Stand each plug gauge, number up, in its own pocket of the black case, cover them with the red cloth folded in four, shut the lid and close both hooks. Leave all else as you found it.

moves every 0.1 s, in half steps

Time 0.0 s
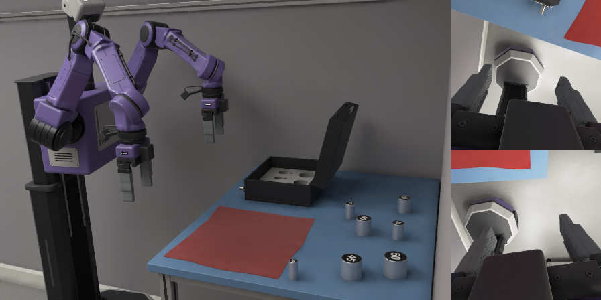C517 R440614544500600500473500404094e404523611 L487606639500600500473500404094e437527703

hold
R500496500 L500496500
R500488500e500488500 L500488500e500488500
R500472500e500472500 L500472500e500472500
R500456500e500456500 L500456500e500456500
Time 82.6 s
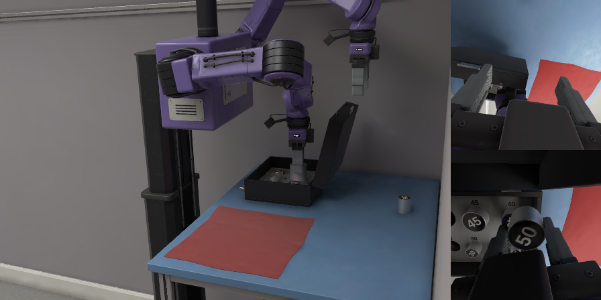C517 R550627614500600499482499402049e532537540 L589565591500600500463500407094e546487659

R541506658502464498500
R547508655502464498500
R548512653502464498500
R542522638502466500500
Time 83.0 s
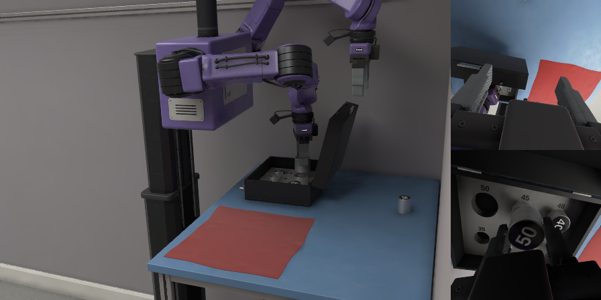C517 R557629637500600499501499400049e540541562 L589566591500600500463500407094e546487659

R535532619502470500500
R522542582
R513544548
R505534521
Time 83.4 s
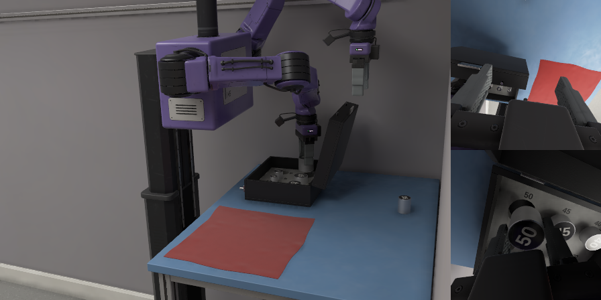C517 R561635652500600499513499401049e540547577 L589566591500600500463500407094e546487659

hold
hold
hold
hold
hold
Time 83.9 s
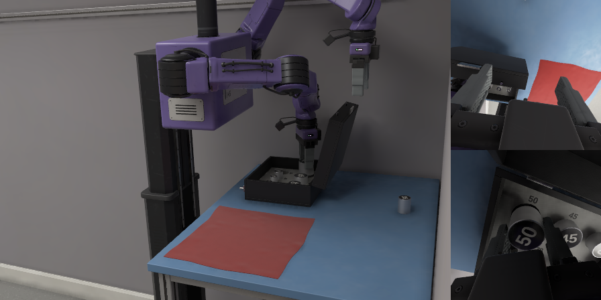C517 R562638653500600500514500401049e540549579 L589566591500600500463500407094e546487659

R502498500
R502502500e500514500
R502506500e499520496
R502510500
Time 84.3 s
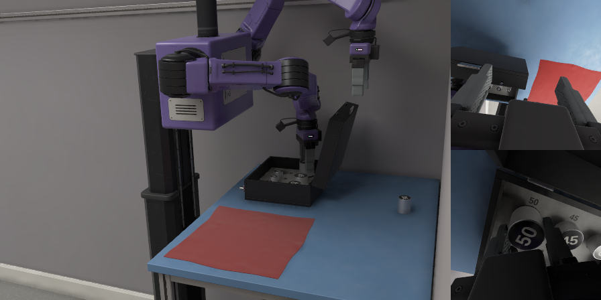C517 R562639653500600500514500401049e540551578 L589565591500600500463500407094e546487659

R500512500
R500512500
R500512500
R500512500
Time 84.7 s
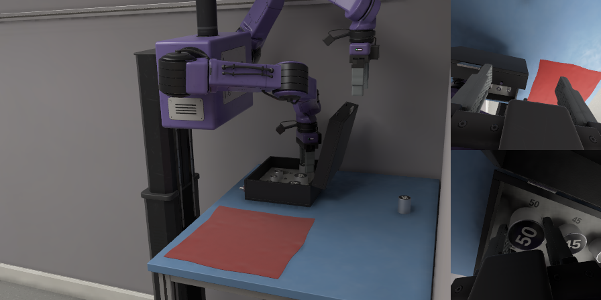C517 R562641653500600500514500401049e540553579 L589566591500600500463500407094e546486659

R500512500
R500512500
R500512500
R500512500
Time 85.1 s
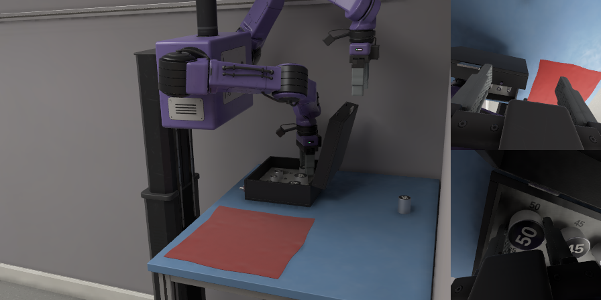C517 R562644653500600500514500401049e540555579 L589566591500600500463500407094e546486659

hold
hold
hold
R500496500
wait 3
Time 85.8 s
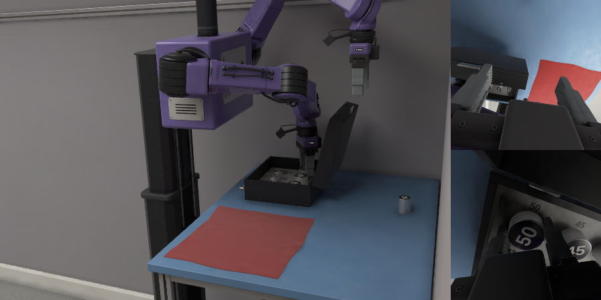C517 R562644653500600500514500401049e540555579 L589566591500600500463500407094e546486659

hold
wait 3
R500496500500500500510
R500500500500500500509
hold
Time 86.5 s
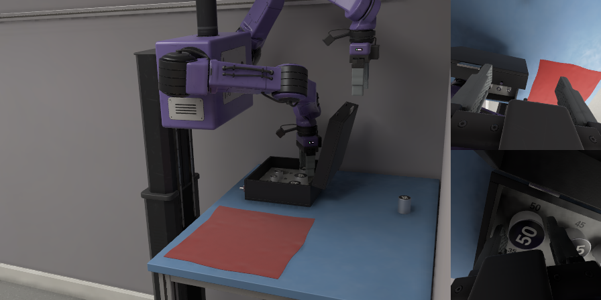C517 R562644653500600500514500401059e540555579 L589565591500600500463500407094e546486659

R498494498
R499480496
R495458481500508500500
R488440458500520502500
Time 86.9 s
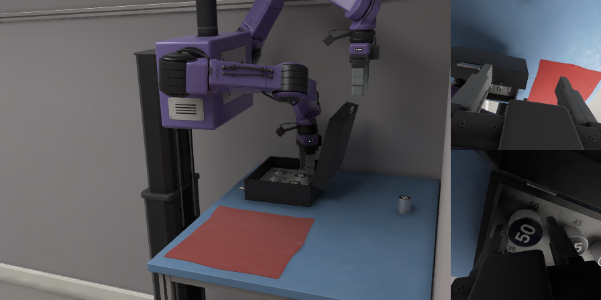C517 R562642652500600500513500401058e540554578 L589566591500600500463500407094e546486659

R475436425499538506500
R464444393500556510500
R452458373500570514500
R446470362502578514500
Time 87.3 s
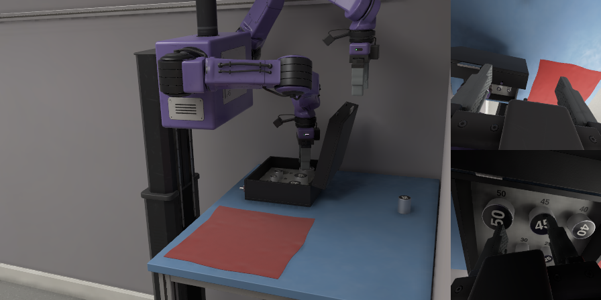C517 R557633639497600501489501401058e540548563 L589566591500600500463500407094e546486659

R445476358502580514500
R445482358504580515500
R449486355506582515500
R457488354508582513500
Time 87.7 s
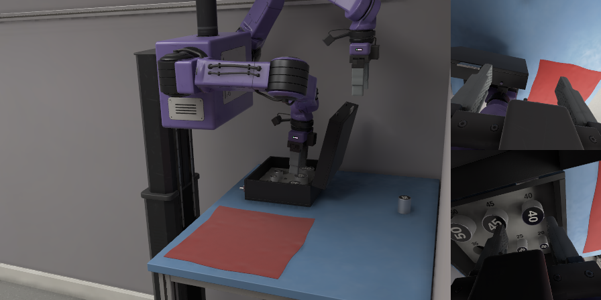C517 R549630618491599506450501413058e532546539 L589566591500600500463500407094e546486659

R470490352508582513500e390506344
R486490352508580511500e376508356
R510492356510580512500
R539492362511582510500
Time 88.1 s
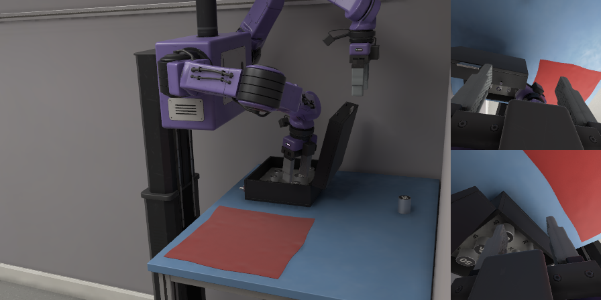C517 R545628599490598514422501438058e515547517 L589566591500600500463500407094e546486659

R571496375511582508500
R599498394511582506500
R622500415513580506500
R639500436514580502500
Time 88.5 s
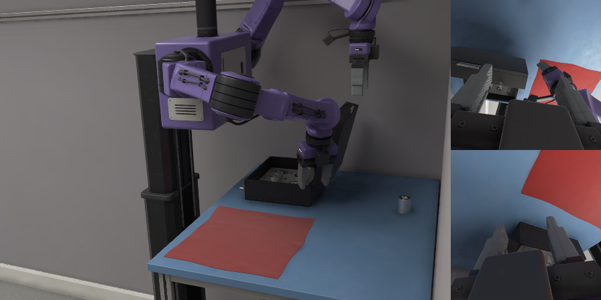C517 R555627580494597524403500476058e503549509 L589565591500600500463500407094e546486659

R648502458514580500500
R655504479512580498503
R658506498512580498500
R659510516513580496500
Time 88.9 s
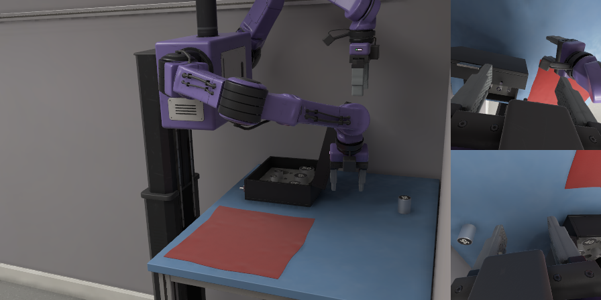C517 R580628573507595532403500523061e508553512 L589565591500600500463500407094e546486659

R657512532513580494500e569540565
R657516544511582492500e570544575
R648522551512578490500
R637528555510574489500
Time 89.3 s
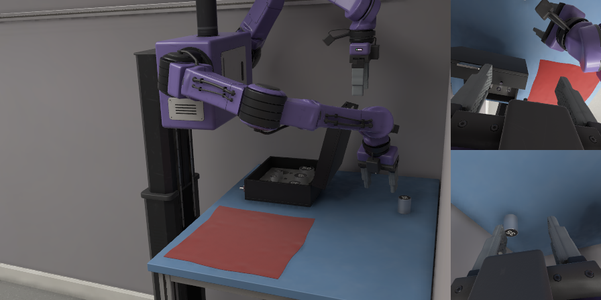C517 R601630576521593532417499556061e519559522 L589565591500600500463500407094e546486659

R610534549508558489500
R577538540
R543534525
R520522515
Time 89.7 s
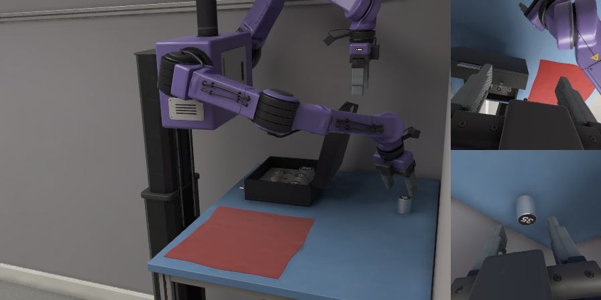C517 R618635583533590527437499578061e527564533 L589566591500600500463500407094e546486659

hold
R501504504
hold
hold
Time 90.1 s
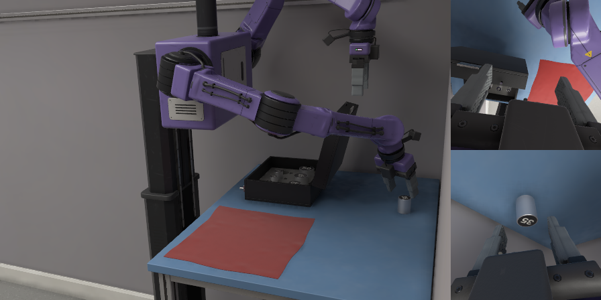C517 R619637584535590527438500579061e527565535 L589565591500600500463500407094e546486659

R502502502
R509514507
R516526515500500500494
R518540517
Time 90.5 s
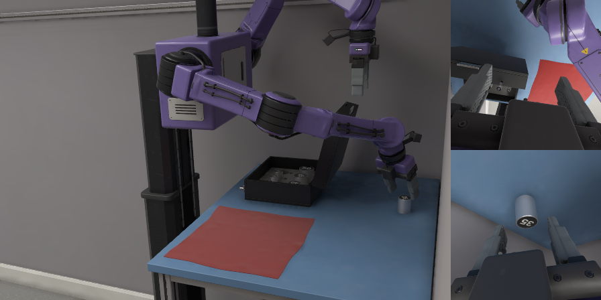C517 R621639585535590527438500579055e528566536 L589565591500600500463500407094e546486659

R516544515500500500490
R511538510
R507526507
hold
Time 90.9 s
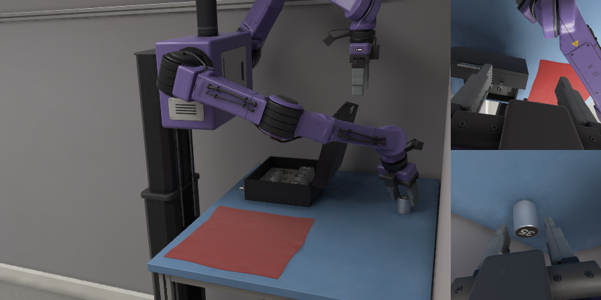C517 R623645587534590527438500578051e529569542 L589565591500600500463500407094e546486659

hold
R500502500
R500502500500500500460
R500500500500500500460
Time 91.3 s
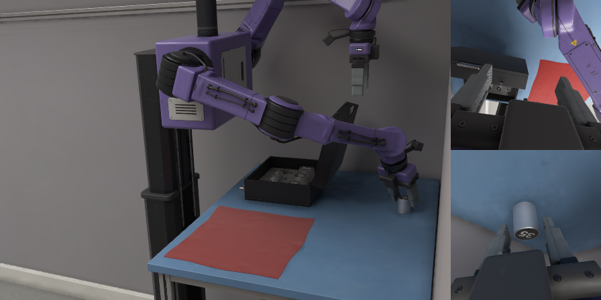C517 R623645587534590527438500578049e530569542 L589565591500600500463500407094e546486659

R500500500500500500460
R500500500500500500490
R500500500500500500490
R500500500500500500490
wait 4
R494486497
R483472495
R451456489500492500500
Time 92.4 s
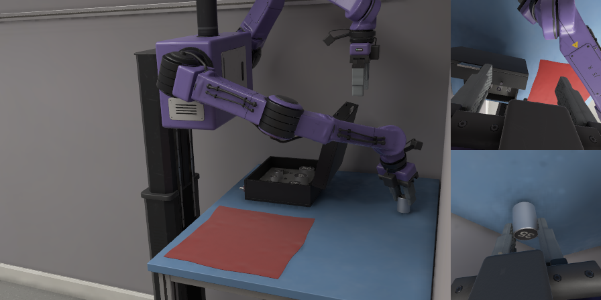C517 R622644586535590527438500578034e529569541 L589566591500600500463500407094e546486659

R418448484500480500500
R382448478500468500500
R362452473500460500500
R353458472500454502500
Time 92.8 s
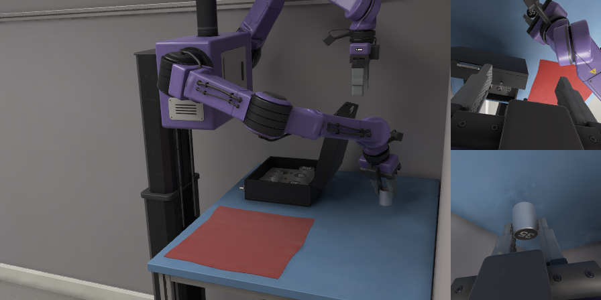C517 R605636583531590531427501568034e521564526 L589566591500600500463500407094e546486659

R349462471500452502500
R346462475502452502500
R345460479502452502500
R344460489502450502500
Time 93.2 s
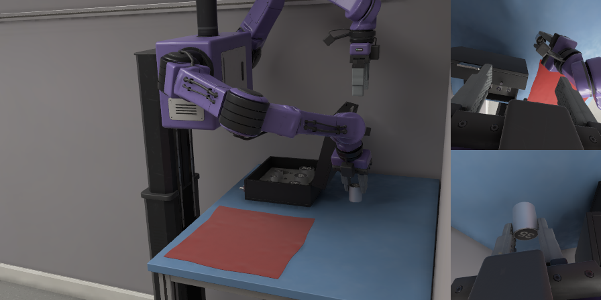C517 R582631580522590538413501548034e507558512 L589566591500600500463500407094e546486659

R344460501500450502500e413476446
R349464524500450502500
R355466549500450502500
R373472580500450500500
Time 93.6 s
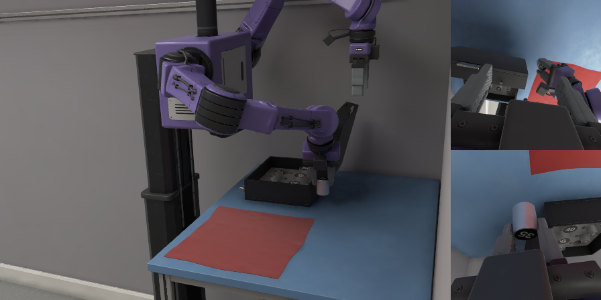C517 R560626584511590542403501525034e495555505 L589565591500600500463500407094e546486659

R389478605500452500500
R410484626502452500500
R427490637500452502500
R444496643502452502500
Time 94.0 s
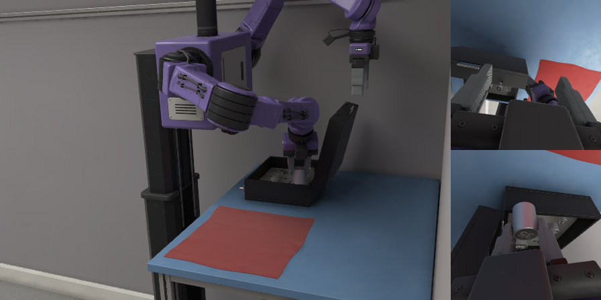C517 R546624602500590543400500500034e501554508 L589565591500600500463500407094e546486659

R455500649500452500500e614524588
R465506650502452500500e614528604
R473510652500452500500
R479512653502452500500
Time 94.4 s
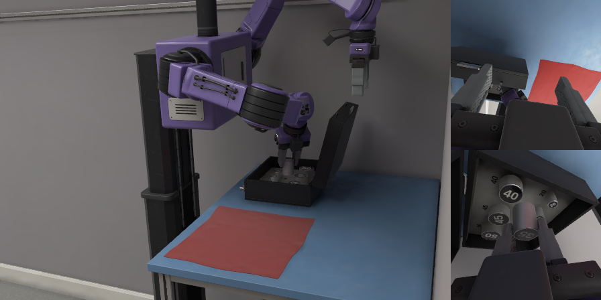C517 R542625625489590541403499475034e519558522 L589565591500600500463500407094e546486659

R485516651502452498500
R493520653502452498500
R500524650502454498500
R505530642502456500500
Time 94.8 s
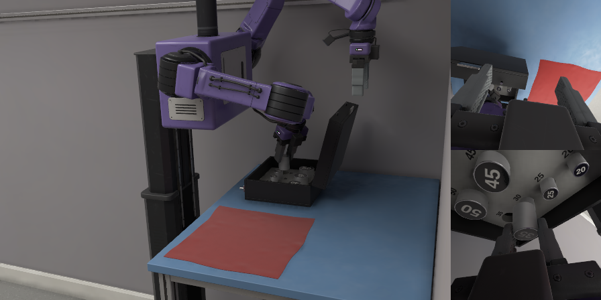C517 R541629647479590537413500451034e533561544 L589565591500600500463500407094e546486659

R507534628502460500500
R508538596502470500500
R507540562
R504530529
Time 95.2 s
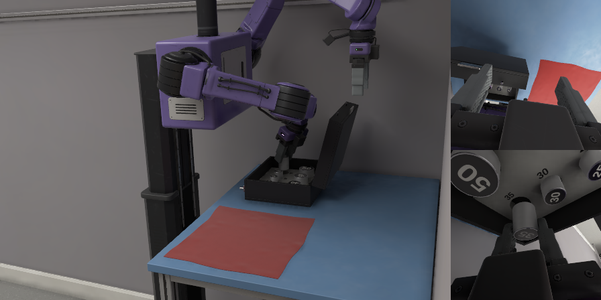C517 R543635662473590534421499438034e537564563 L589565591500600500463500407094e546486659

R502518510
R502506502500500498500
R502500500
hold
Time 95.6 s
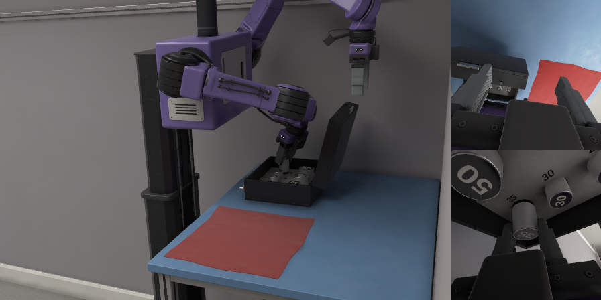C517 R543636663473590534422500438034e537566565 L589566591500600500463500407094e546486659

hold
R500498500
R498502502
R497506504
R497510504
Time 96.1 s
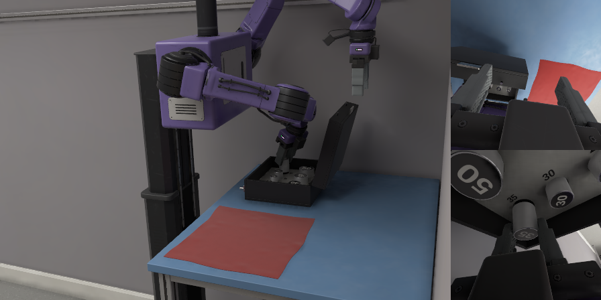C517 R543637663473590534422500438034e537566566 L589566591500600500463500407094e546486659

R499512504
R500512502
R500514500
R500514500
